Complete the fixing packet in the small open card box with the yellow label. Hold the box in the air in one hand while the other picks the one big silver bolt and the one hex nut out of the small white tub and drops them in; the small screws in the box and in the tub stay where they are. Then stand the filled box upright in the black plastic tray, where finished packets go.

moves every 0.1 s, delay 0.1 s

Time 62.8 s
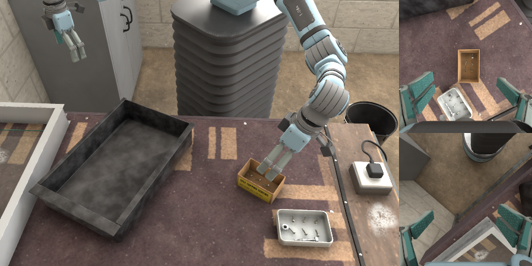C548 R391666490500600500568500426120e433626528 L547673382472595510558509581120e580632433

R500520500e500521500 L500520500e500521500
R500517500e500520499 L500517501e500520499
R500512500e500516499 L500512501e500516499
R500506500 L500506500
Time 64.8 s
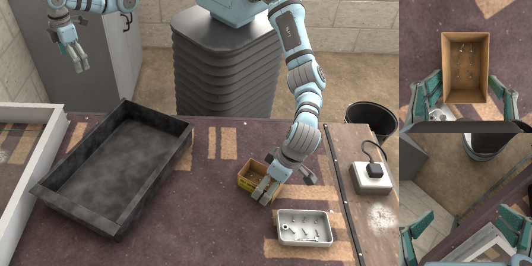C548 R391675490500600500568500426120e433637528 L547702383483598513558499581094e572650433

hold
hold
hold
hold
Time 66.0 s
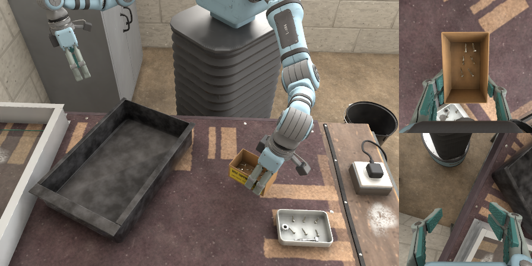C548 R402674475521596483534476409094e433629526 L538689381484598513560500580070e564646430

R532495463492526476500 L438475500500504501500
R532496465493525476500 L440475505499504500500
R533497466493524475500 L442474510499504500500
R534499466493524473500 L442476516499504501500
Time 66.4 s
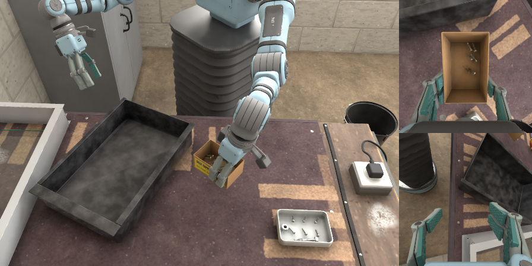C548 R415672460540584463490464407094e434629524 L513680381485598514565499576070e541637428

R535500465493524472500 L442479521500505501500
R535501466494522473500 L444487527500506501500
R536502468494521472500 L446493531500508501500
R537503467494521471500 L447500535500509501500
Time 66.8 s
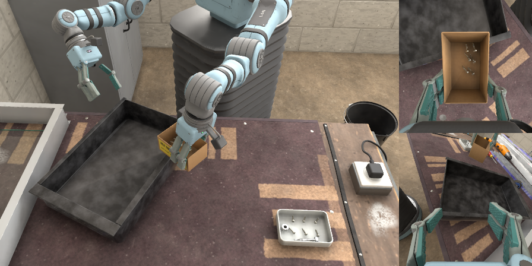C548 R429672446551563442448469420094e440642524 L490671389486598514570499571070e525629432

R536503470495520471500 L451504537501509501500
R529501477496516473500 L457507535501509501500
R520499486497511478500 L465508529500508501500
R511498493499506486500 L473507523500506501500
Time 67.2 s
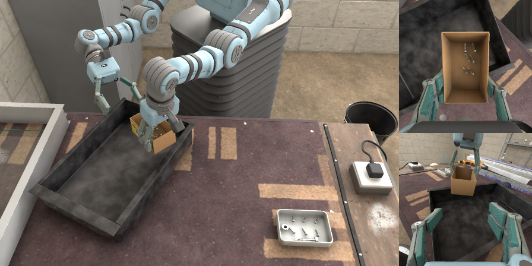C548 R443673434553539425421491439094e450656524 L469672403488598516579499562070e513629440

R504499498 L482505516500504501500
L491503508
hold
hold
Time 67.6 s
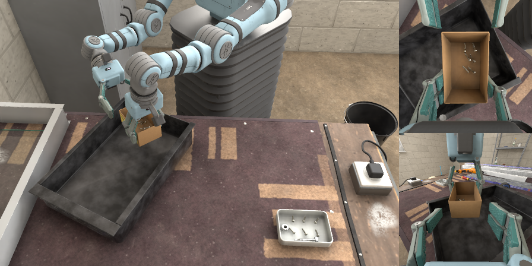C548 R446672432553531422417500444094e452658524 L461675411489598516582500557070e508629444

hold
hold
R504503494
R509505487499500500500
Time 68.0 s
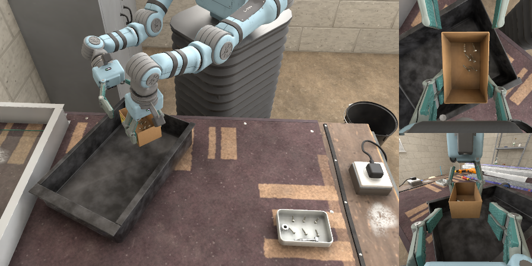C548 R446672432554531422417500444094e452658524 L461675410488598517582500557070e508629444

R512507482
R512507481
R511506482
R509505485500500501500
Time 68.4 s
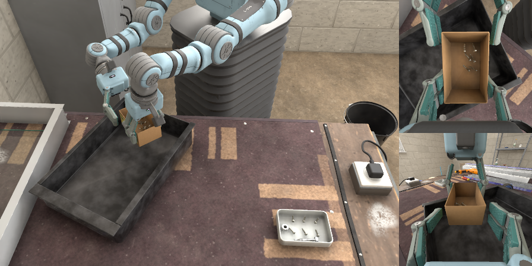C548 R450675426554530422418500443094e453654521 L461675410488598517582500557070e508629444

R505503492
R501501497500500500500
hold
hold
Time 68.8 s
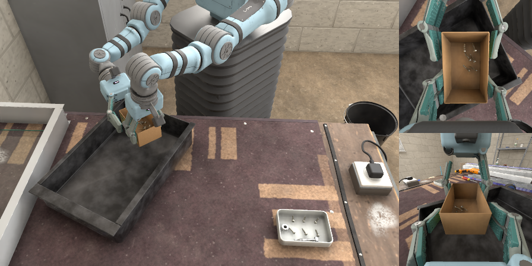C548 R453676422554530422418500443094e452648517 L461675410488598517582500557070e508629444

hold
R500499500500500500473
hold
hold
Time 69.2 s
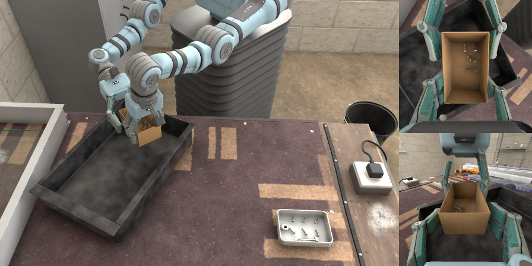C548 R453676422554530422418500443089e452647517 L461675410488598517582500557070e508629444

hold
R500500500
hold
R500500500500500501495
hold
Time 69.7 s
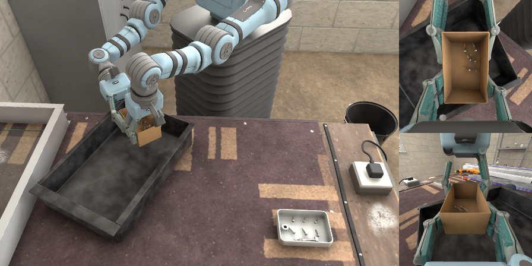C548 R453676422555530422418500443071e452647517 L461675410488598517582500557070e508629444

hold
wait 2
L501499501500501500515
hold
hold
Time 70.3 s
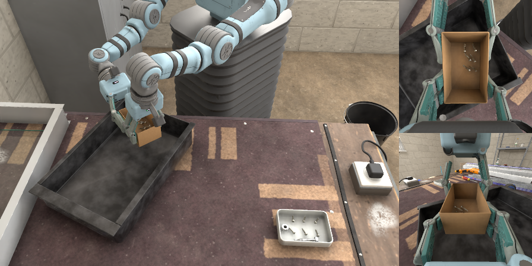C548 R453676422554531422418499443071e452647517 L461675410488598517583501556074e508630444

hold
L500494500
L501482498
L506479491499498501500
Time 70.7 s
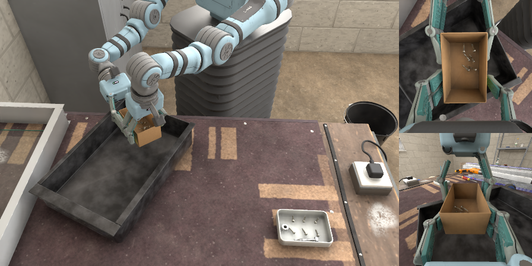C548 R453676422554531422418499443071e452647517 L461674410488598517583501556085e508630444

L516487479498495504500
L526501468496493506500
L535514462494493507500
L542521464491494505500
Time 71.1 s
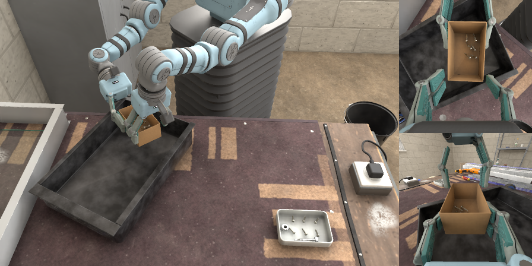C548 R452676422554531422418499443071e452647517 L466669403482598513579507561085e513630440

L549521468488495501500
L552518472487496498500
L554517473486495496500
L553518473487495494500
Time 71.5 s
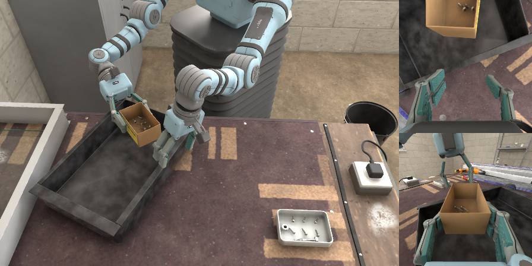C548 R453676422554531422418499443071e452647517 L485677389478598496574519564085e528646436

L554518471487494492500
L554518471487494490500
L552518472487493490500
L553517471486493489500
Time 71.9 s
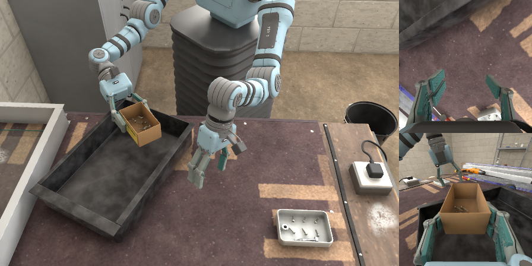C548 R453676422554531422418499443071e452647517 L507684378488597477571524566085e544655436

L554514472486493488500
L556508473485495485500
L556499476483499483500
L558492477480502481500
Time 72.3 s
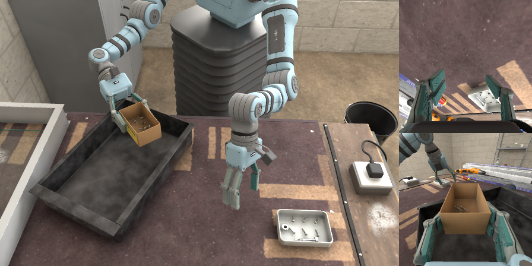C548 R453676422554531422418499443071e452647517 L529689366507591459569525567085e557659437

L559491478478506480500
L557493479477510480500
L552496481477514481500
L543499485477518483500
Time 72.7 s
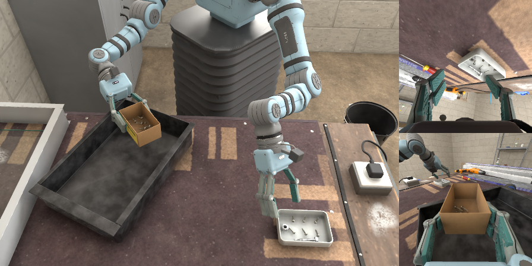C548 R453676422554531422418499443071e452647517 L553687357524571434581524554085e576660441

L532502491478522485500
L518506497483523488500
L505509503490522491500
L499509505496516495500
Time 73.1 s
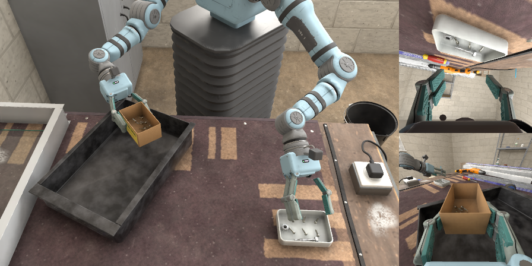C548 R453676422554531422418499443071e452647517 L567687353513543410596516522085e599652448

L498505504499508498500
hold
hold
hold
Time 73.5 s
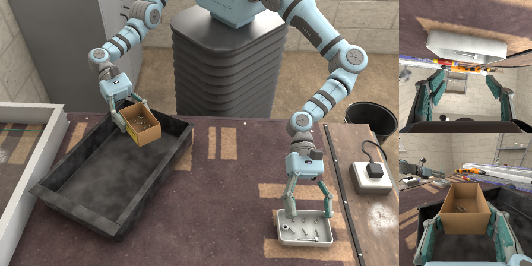C548 R453676422554531422418499443071e452647517 L566690354501539408599512506085e604648449

hold
hold
L501499500
hold
hold
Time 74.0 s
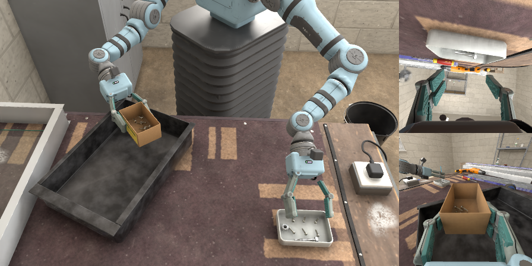C548 R453676422554531422418499443071e452647517 L566690354502539408599512507085e604648449

hold
L500505494500500500482
L499511487
L498515484500501501500
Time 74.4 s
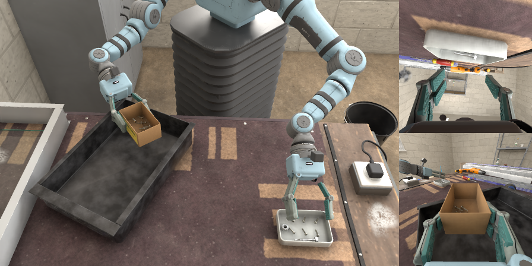C548 R453676422554531422418499443071e452647517 L567691352502539408599512507078e603649449

L498516485
L499514491
L499513497
L499513500
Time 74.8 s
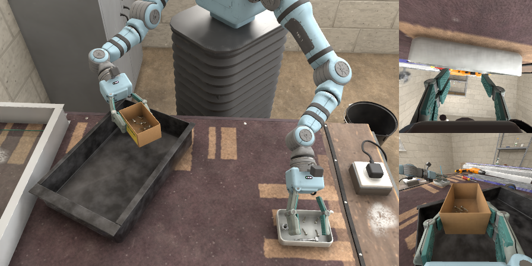C548 R453676422554531422418499443071e452647517 L566697347501539408599513506067e596658450

L500513501
L500508500
L500504499
L500501498
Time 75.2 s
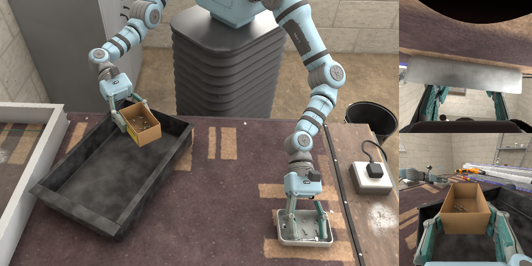C548 R453676422554531422418499443071e452647517 L566701347501539408599513506067e593662451

hold
hold
L500499501
hold
L500499500499500500484
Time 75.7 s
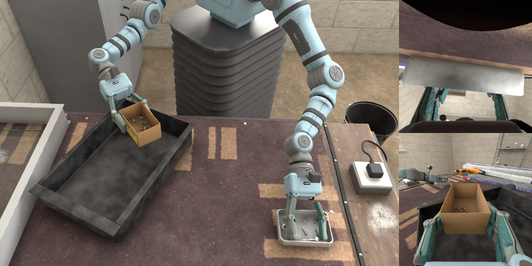C548 R453676422554531422418499443071e452647517 L566702347501539408599513506067e592662451

L500500500
hold
hold
hold
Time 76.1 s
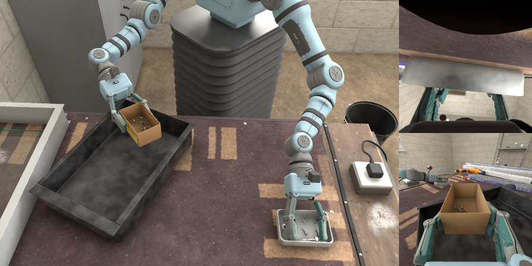C548 R453676422554531422418499443071e452647517 L566702347501538408599513506067e592663451

hold
hold
hold
L500499500500500500493
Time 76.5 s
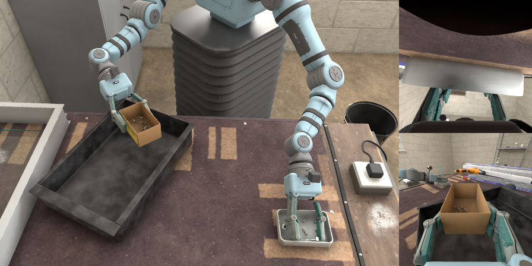C548 R453676422554531422418499443071e452647517 L566702347501538408599513506056e592663451

L500499500500500500504
hold
hold
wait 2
L498488501500500501500
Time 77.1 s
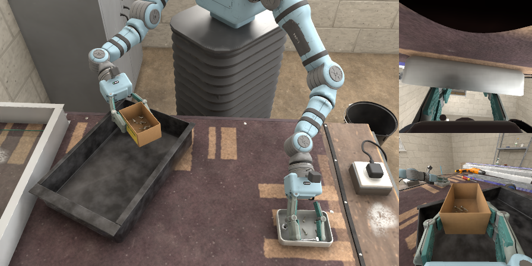C548 R453676422554531422418499443071e452647517 L566702347501538408599513506056e592662451

L495476500500499503500
L483469499499497511500
L469469498497495520500
L457470497496493528500
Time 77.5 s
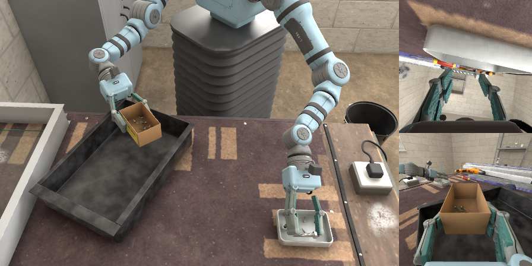C548 R453676422554531422418499443071e452647517 L561692346500538407597523509056e594659449

L451470497496493532500
L448467498496493533500
L449464500496494533500
L451460502497495533500
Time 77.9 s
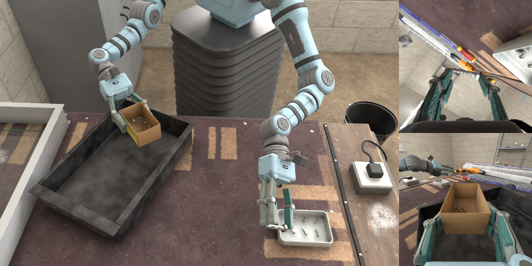C548 R453676422554531422418499443071e452647517 L542680345495531405576563516056e584664447

L454457505499497532500
L454457507501497531500
L453460509504496531500
L451466511508495530500
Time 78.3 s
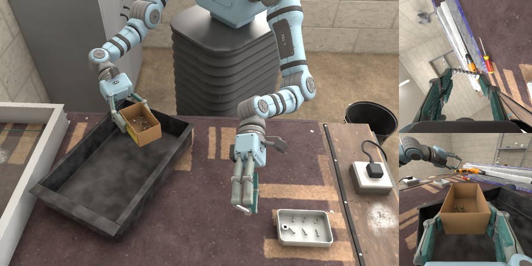C548 R453676422554531422418499443071e452647517 L523663347488527405540589520056e571666444

L448469514512495530500
L448477515516495528500
L446482517520495527500
L446489518523496525500
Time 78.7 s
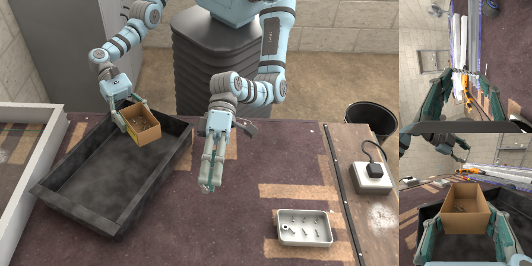C548 R453676422554531422418499443071e452647517 L501652352482539410499592540056e549664441

L447494520525496523500
L450498523526498519500
L454499526526500515500
L457494534525502510500
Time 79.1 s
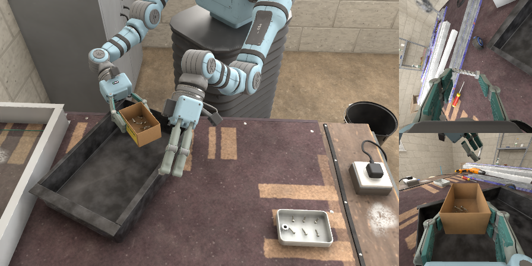C548 R453676422554531422418499443071e452647517 L480650361472561426471568567056e529653440

L461490543523504506500
L463490549523504502500
L464495552525502500500
L469504551527498497500
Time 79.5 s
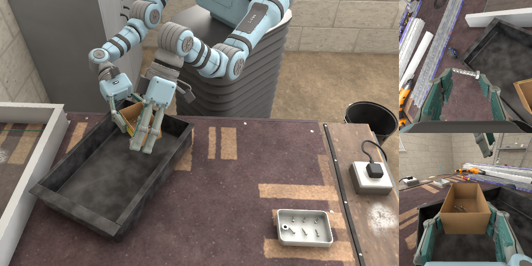C548 R453676422554531422418499443071e452647517 L463646378464580451469539587056e516641441

L474513552529494494500
L483523551528489489500
L493529549526486485500
L503529547522485481500
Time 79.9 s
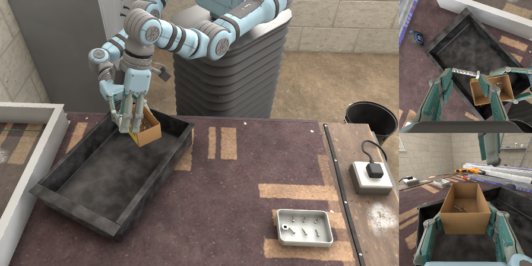C548 R453676422554531422418499443071e452647517 L454653399478596482461508592056e505627446

L510526545517487480500
L510524533511491484500
L508524521507494490500
L505524509
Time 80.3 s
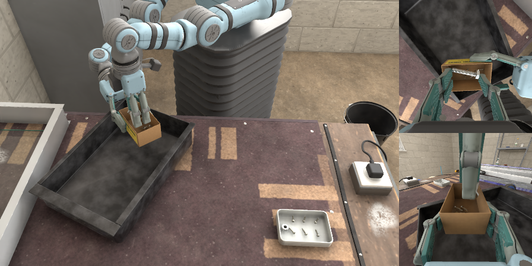C548 R453676422554531422418499443071e452647517 L456664415503600502447500585056e500620451

L502523503501499499500
L501515500
hold
hold
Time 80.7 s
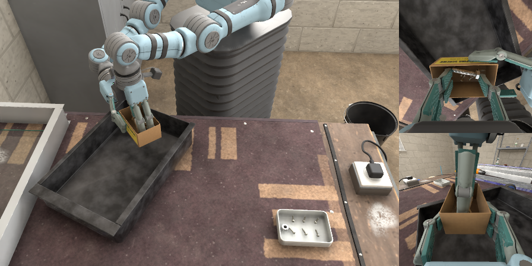C548 R453676422554531422418499443071e452647517 L457671417505600504445500583056e500625452

hold
L500500500500500500510
L500500500500500500508
hold
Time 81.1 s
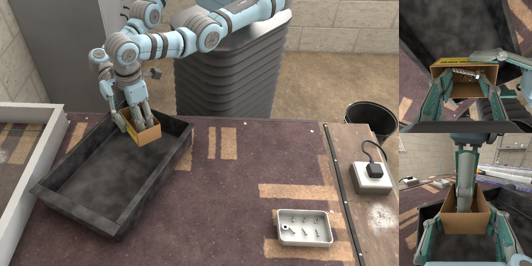C548 R453676422554531422418499443071e452647517 L457671417505600504445500583060e500625452

hold
L500493500
L499482500
L497469498500502504500
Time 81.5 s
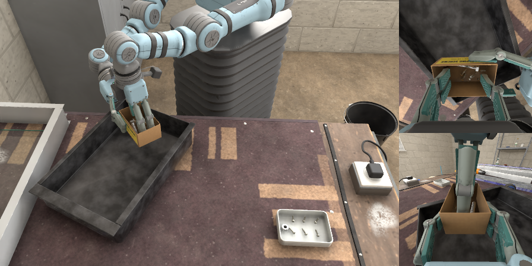C548 R453676422554531422418499443071e452647517 L457669416505600504445500583064e500624452

L493460495500505508500
L491455489501506515500
L490451481501506522500
L498464470502500526500
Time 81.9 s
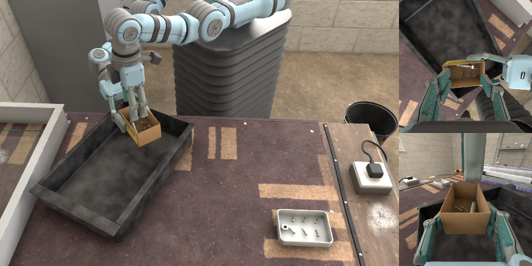C548 R453676422554531422418499443071e452647517 L454653413491600504451492587064e501616450

L513491459504490525500
L528515457504484518500
L539525460502483511500
L544527467500485504500
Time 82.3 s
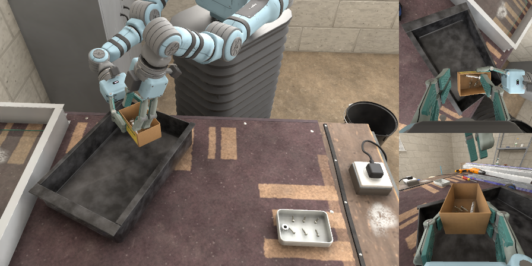C548 R453676422554531422418499443071e452647517 L460650398461592504445474579064e513624439

L547527469499486500500
L546526470498487497500
L548527469498487495500
L547526468497487494500
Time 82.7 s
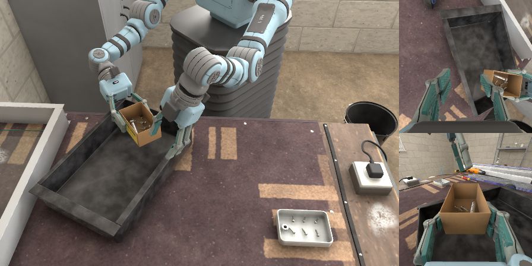C548 R453676422554531422418499443071e452647517 L479661385461592494430475567064e527637433

L547526468497488493500
L547525469497488493500
L548526469496488492500
L547524469496488492500
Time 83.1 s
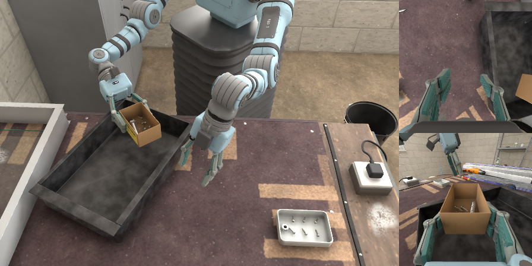C548 R453676422554531422418499443071e452647517 L499672372471595486418483555064e538641430

L547524469496489492500
L550523470496489491500
L554520475496490490500
L556516481496491489500
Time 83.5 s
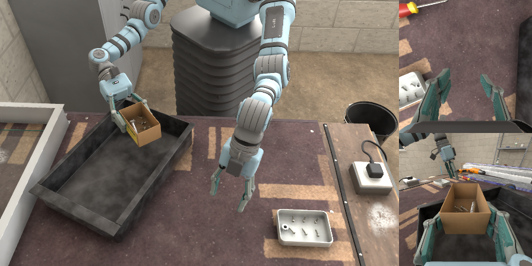C548 R453676422554531422418499443071e452647517 L519682360484596478409494542064e545640428

L560515484496491489500
L560513486496492489500
L559511488496493489500
L552508491497494490500
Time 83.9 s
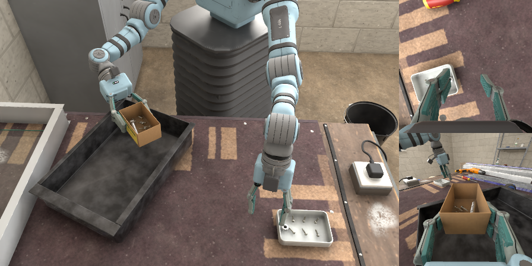C548 R453676422554531422418499443071e452647517 L543688354500596473405509531064e554640428

L541506494498495491500
L525503497499497494500
L511501499499498497500
hold
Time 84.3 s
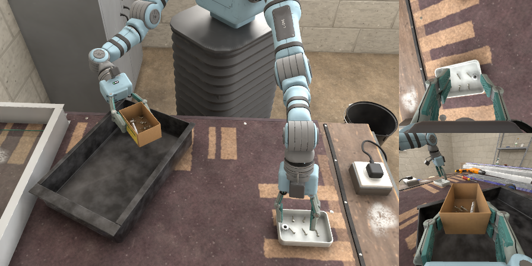C548 R453676422554531422418499443071e452647517 L558690351511595471405519525064e559639427

hold
hold
hold
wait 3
L499500500500500500461
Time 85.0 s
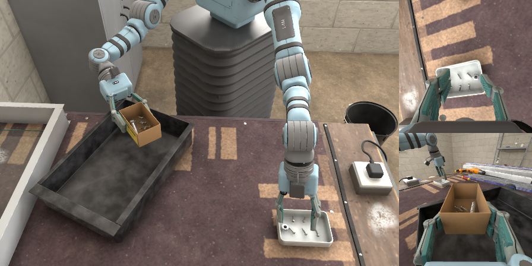C548 R453676422554531422418499443071e452647517 L558690351512595471405519525064e559640427

hold
hold
hold
hold
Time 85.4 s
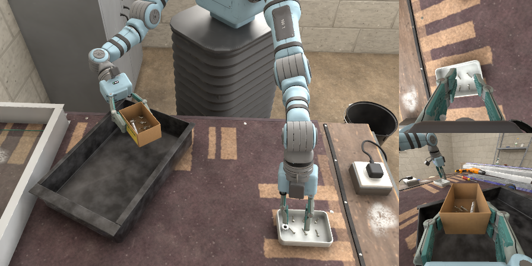C548 R453676422554531422418499443071e452647517 L557690351512595471405519525028e559639427

hold
L500503501
L500511501
L500516501
